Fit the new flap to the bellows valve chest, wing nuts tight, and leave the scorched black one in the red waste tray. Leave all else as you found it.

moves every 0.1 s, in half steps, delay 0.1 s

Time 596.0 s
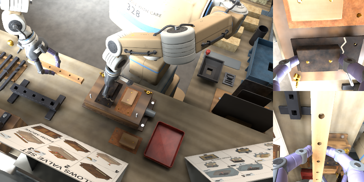C561 R421696381532594486541500591017t500484645i500517646e403616446 L475722376487599506460500408065t500542646i500460646e530625356

L545448466
L571462443
R504496501 L592482423e587478447
L600496417e594486448
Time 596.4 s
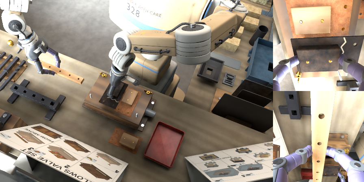C561 R421696381532594486541500591017t500484645i500517646e403616446 L484713368487599505460500408065t500542646i500460646e541618350

L602498415e599492454
L602498415e599498462
L602498415e599500472
L602498415e600506478
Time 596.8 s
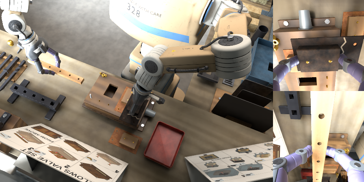C561 R421696380532594486541500591017t500484645i500517646e403616446 L505713349487599506460500408065t500542646i500460646e563616339

L600498415e599520482
L595506420e588538484
L589520429e573542488
L564542447e542548489
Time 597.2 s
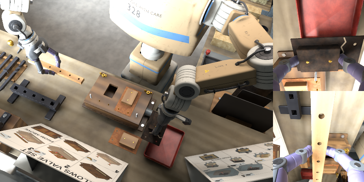C561 R421696380531594486541500591017t500484645i500517646e403616446 L527714331487599506460500408065t500542646i500460646e585620335

L533564473e509552488
L510564492e495546488
L502552500
L499530504
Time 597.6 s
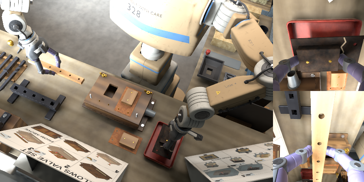C561 R421696380531594486541500591017t500484645i500517646e403616446 L536726323487599506460501408065t500542646i500460646e591630333

hold
L501498502
hold
hold
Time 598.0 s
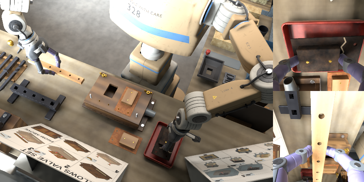C561 R421696380531594486541500591017t500484645i500517646e403616446 L536730323487599506460500408065t500542646i500460646e590633332

hold
L500496502
L497496503
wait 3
L500518500
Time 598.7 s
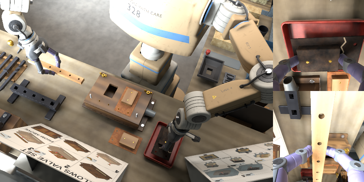C561 R421696380531594486541500591017t500484645i500517646e403616446 L535730323487599506460500408065t500542646i500460646e590633332

L500536498
L500540500
L500532502
L501522502
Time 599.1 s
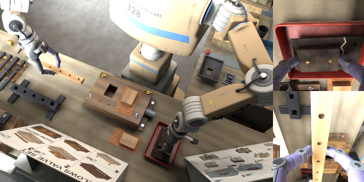C561 R421696380531594486541500591017t500484645i500517646e403616446 L535737322488599506460501408065t500542646i500460646e588637332

L501514502
L501506502
hold
hold
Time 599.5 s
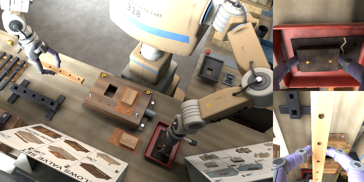C561 R421696380531594486541500591017t500484645i500517646e403616446 L535741322487599506460500408065t500542646i500460646e588640331

Lt500477496i500534492
L501496502t500492499i500512499
L501494502t500501500i500499500
L500492502t500503500i500497500
L500480502t500505500i500496500
L501462502t500509500i500491500
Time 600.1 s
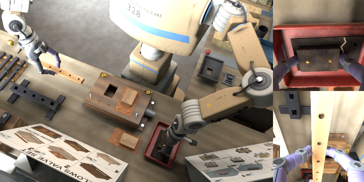C561 R421696380531594486541500591017t500484645i500517646e403616446 L535740322487599506460500408070t500544646i500458647e588639331

L501432502t500507500
L498408501502502500500t500503500i500495500e508446508
L481400502502516500500e487440509
L463410501500534498500e457444508
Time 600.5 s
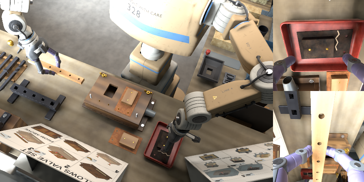C561 R421696380531594487541499591017t500484645i500517646e403616446 L535727322487599506459500409085t500552646i500450647e591632333

L446442502499560496500
L434472503499582498500
L423490502499592498500
Rt500528485i500456470 L421496502496594499500
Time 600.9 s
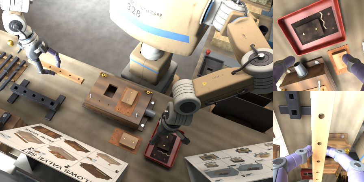C561 R421696380531594487541500591017t500484645i500517646e403616446 L524714322492599510426500433085t500551646i500450647e578622334

L419496503496594501500
L421498504496594501500e387520535
L433506505496590501500e401536534
L443520505495584503500e414542535
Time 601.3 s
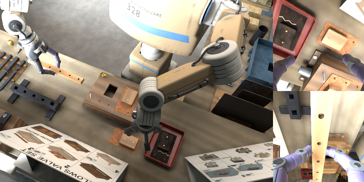C561 R421696380531594486541500591017t500484645i500517646e403616446 L507714323500599511400500497085t500551646i500450647e553623341

L458540502497554503500e436546528
L471558501498526501500e448562520
L485560501498508501500
L498550501
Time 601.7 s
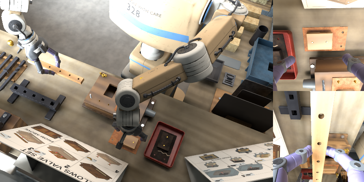C561 R421696381531594486541500591017t500484645i500517646e403616446 L496722323504600509408500539085t500551646i500450647e539633346

L506526501
hold
hold
L503498503500500500500
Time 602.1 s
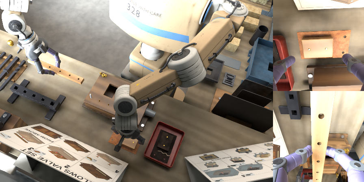C561 R421696381531594486541500591017t500484645i500517646e403615446 L496730323503600508408500540085t500551646i500450647e537638347

L503498503
hold
hold
hold
L508498502
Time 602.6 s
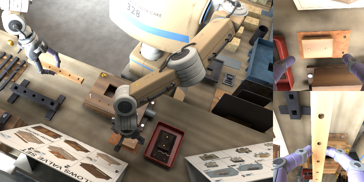C561 R421696381532594486541500591017t500484645i500517646e403616446 L496730323503600509408500540085t500551646i500450647e537638347

L510498502
hold
hold
hold
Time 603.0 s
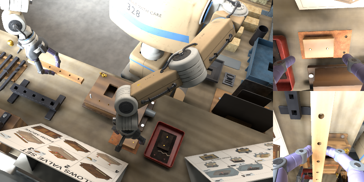C561 R421696381532594486541500591017t500484645i500517646e403616446 L496730323503600508408500540085t500551646i500450647e538638346

L503518505t500502500i500498500
L503540505
L503544503
L503536503
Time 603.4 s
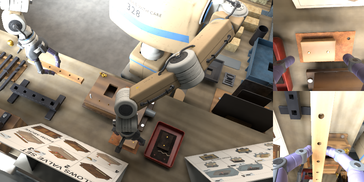C561 R421696381531594486541500591017t500484645i500517646e403616446 L496735323504600509408500540088t500552646i500448647e537641347

L503526503
L503518503498500501500e494530507
L503510503
hold
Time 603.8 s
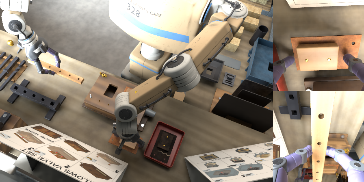C561 R421696381531594486541500591017t500484645i500517646e403616446 L496741323503600508408500540088t500553646i500448647e536647348

hold
L505496503
hold
Lt500493500i500505500
L505498503
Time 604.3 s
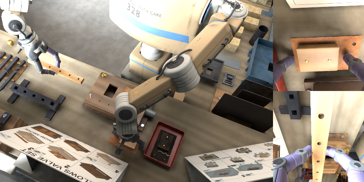C561 R421696381532594486541500591017t500484645i500517646e403616446 L496741323503600508408500540088t500553646i500448647e536648348

L505500503t500495500
Li500505500
L505498503i500505500
Lt500499500i500505500
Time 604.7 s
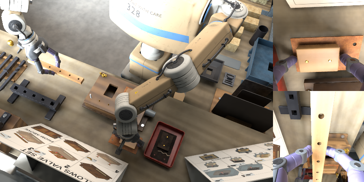C561 R421696381532594486541500591017t500484645i500517646e403616446 L496742323503600508408500540076t500547646i500454647e536648348

Lt500498500i500505500
Lt500496500i500505500
Li500505500
Lt500500501i500500499
Lt500490499i500515498
Lt500479497i500531493
Lt500470493i500542487
L505490503
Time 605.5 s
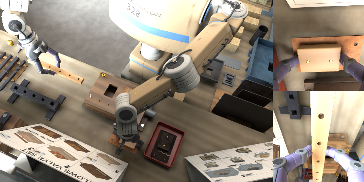C561 R421696381532594486541500591017t500484645i500517646e403616446 L496742323503600508408500540066t500543646i500460646e536648348

L505454503t500469493i500543486
L505414503t500470493
L502384509
L497378522502494499500
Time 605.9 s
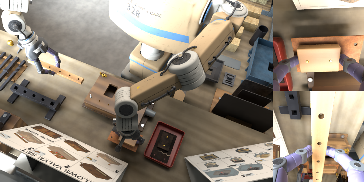C561 R421696380532594486541500591017t500484645i500517646e403616446 L496730323503600507408500540065t500542646i500460646e538641346

L488406549502464499500
L478446575500432498500e507464504
L469474595500414498500e505476503
L464492607502408500500e494490507
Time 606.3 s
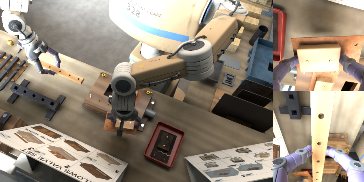C561 R421696381532594486541499591017t500484645i500517646e403616446 L492713335501600508400500507065t500542646i500460646e541628346

L461496612502404500500e483500512
L461496612502406500500e474510516
L463498604502412500500e465508525
L465500596502414500500e459502533
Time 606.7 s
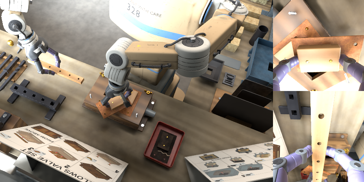C561 R421696381532594486541500591017t500484645i500517646e403616446 L482713358495600506419500442065t500542646i500460646e539627348

L474502576502424500500
L482506557500438500500e471506526
L491518539500464500500e476508521
L494526527
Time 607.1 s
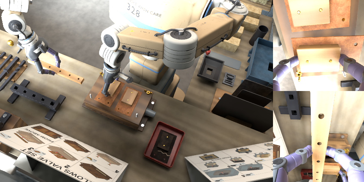C561 R421696381532594486541500591017t500484645i500517646e403616446 L477715374493600503458500409065t500542646i500460646e531628355

L499518514
L501504504
hold
hold
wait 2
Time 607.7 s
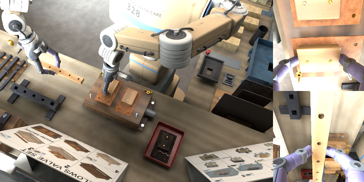C561 R421696381532594486541500591017t500484645i500517646e403616446 L475718376492600503460500408065t500542646i500460646e529630356

L502498500
hold
L502498500
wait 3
L504500501
L504506501500498502500
L504508501
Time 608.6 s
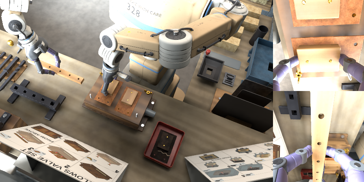C561 R421696381532594486541500591017t500484645i500517646e403616446 L475719376492600503460500408065t500542646i500460646e528630357

L504508501
L502508500
L502508500
L504508501
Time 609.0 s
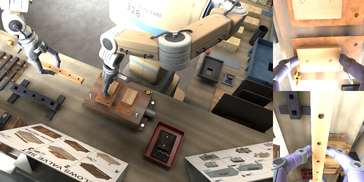C561 R421696381532594486541500591017t500484645i500517646e403616446 L475721376492600503461500408065t500542646i500460646e528632356

L504508499
L504508501
L504508501
L504506501
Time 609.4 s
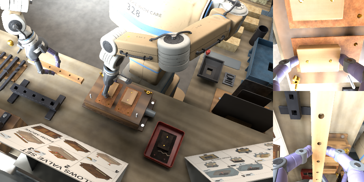C561 R421696381532594486541500591017t500484645i500517646e403616446 L475724376492600503461500408065t500542646i500460646e528633356

hold
hold
R506498499 L502496500t500477496i500533492
R511500498 Lt500492499i500512499
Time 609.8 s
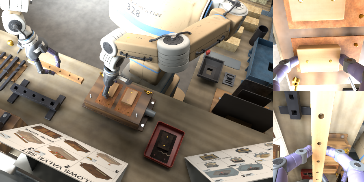C561 R421696381532594486541500591017t500484645i500517646e403616446 L475724376492600503461500408065t500542646i500460646e528634356

R517500496 Lt500501500i500499500
R524502493 L504492501t500503500i500497500
R529506490 L504480501t500505500i500496500
R531508489 L505466503t500509500i500491500
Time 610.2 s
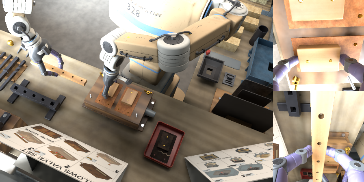C561 R424697379532594487541499591017t500484645i500517646e404616444 L475723376492600503461500408071t500545646i500457646e528634356

R536508488 L521458515t500506500
R540508487 L541460526t500503500i500494500
R552512480 L557474522499500498500i500498500
R568516473 L569490510497502493500t500499500e524476485
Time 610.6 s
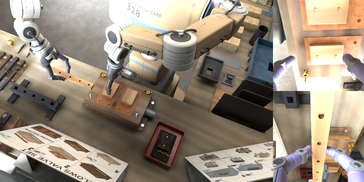C561 R432700376531594487541499591017t500484645i500517646e405618441 L481716379491600503461499408085t500551646i500450647e531629354

R586520465 L584498499498502491500e534472479
R604524459 L601498489498502491500e549480466
R614526453 L619498477498502491500e566488456
R619530450 L624500472498502491500e575492454
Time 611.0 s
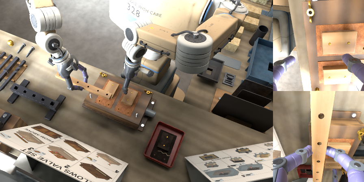C561 R452706367531594487541499591017t500484645i500517646e412621430 L500715378496600500460499409084t500551646i500450647e539624349

R612528455498500501500 L581500480499500494500
R597528463 L528498494
R572526474
R545520482498500500500
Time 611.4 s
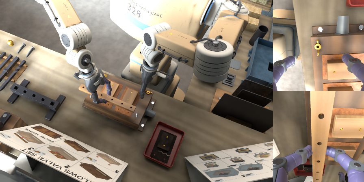C561 R475713357531594487540500592017t500484645i500517646e428627416 L514715374499600500459500409084t500551646i500450647e550623342

R520516492
R506512499 L501498502
hold
hold
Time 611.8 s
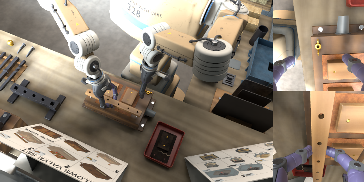C561 R479716355531594487540500592017t500484645i500517646e433631412 L514715374500600500459500409084t500551646i500450647e549623342

hold
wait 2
R497498503 L497498503
R497498505
hold
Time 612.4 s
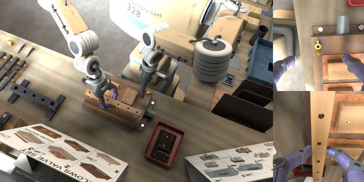C561 R478716355531594486540500591017t500484645i500517646e433631412 L514716374500600500459500409084t500551646i500450647e549623342

hold
R500496502
hold
R501498504502498500500
R503502505
